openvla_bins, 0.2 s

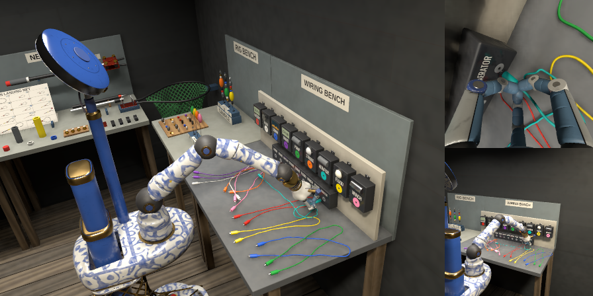R 400 241 1679, 62 56 55, -70 71 6, 1, tips 0 -9 131, 9 1 134, -7 2 134. Base. Camera 1930, -10 -87 -49

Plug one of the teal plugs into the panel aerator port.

131 127 129 128 127 130 0 128 128 128 128 128 128 128 128 128 128 128 128
